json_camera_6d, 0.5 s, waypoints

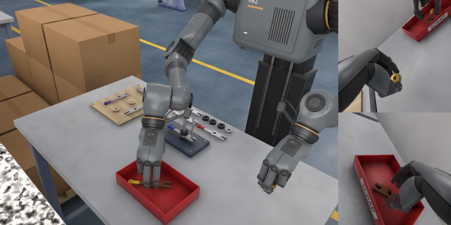R -39 177 792, -2 84 54, -17 53 -83, 40, tips 17 18 123, 26 76 125, 6 74 125, -13 42 61. L 261 179 732, -3 84 54, 76 -34 56, 21, tips 16 -27 123, 25 -65 124, 6 -64 125, -14 -42 56. Base. Camera 619, 2 -84 -55
{"right": {"position": [-0.039, 0.177, 0.792], "rotation": [0.985, 0.106, -0.133, -0.169, 0.534, -0.828], "gripper": 0.040, "thumb": [0.017, 0.018, 0.123], "index": [0.026, 0.076, 0.125], "middle": [0.006, 0.074, 0.125], "ring": [-0.013, 0.042, 0.061]}, "left": {"position": [0.261, 0.179, 0.732], "rotation": [-0.652, -0.427, 0.626, 0.757, -0.338, 0.559], "gripper": 0.021, "thumb": [0.016, -0.027, 0.123], "index": [0.025, -0.065, 0.124], "middle": [0.006, -0.064, 0.125], "ring": [-0.014, -0.042, 0.056]}, "base": [0.000, 0.000, 0.000]}

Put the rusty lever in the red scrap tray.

{"right": {"position": [-0.039, 0.128, 0.760], "rotation": [0.985, 0.106, -0.133, -0.169, 0.534, -0.828], "gripper": 0.039, "thumb": [0.016, 0.019, 0.123], "index": [0.027, 0.075, 0.125], "middle": [0.006, 0.075, 0.125], "ring": [-0.013, 0.040, 0.067]}, "left": {"position": [0.261, 0.178, 0.731], "rotation": [-0.652, -0.427, 0.626, 0.757, -0.337, 0.559], "gripper": 0.006, "thumb": [0.018, -0.043, 0.118], "index": [0.025, -0.057, 0.123], "middle": [0.005, -0.057, 0.122], "ring": [-0.013, -0.042, 0.056]}, "base": [0.000, 0.000, 0.000]}
